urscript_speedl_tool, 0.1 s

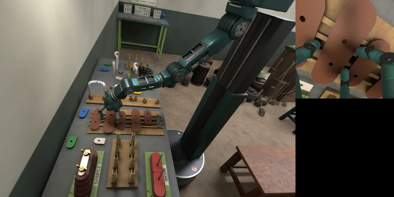R -100 664 585, 0 100 0, 100 0 8, 67, tips 0 -60 153, 28 16 152, -29 16 152. Base. Camera 699, 10 64 76, 99 -16 0

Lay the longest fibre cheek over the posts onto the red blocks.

speedl(in_tool([-0.004, 0.010, 0.014, 0.00, 0.00, 0.00]), a=5)
rq_move(138)
set_thumb([0.000, 0.000, 0.000])
set_index([0.000, 0.000, 0.000])
set_middle([0.000, 0.000, 0.000])
set_base([0.000, 0.000, 0.00])
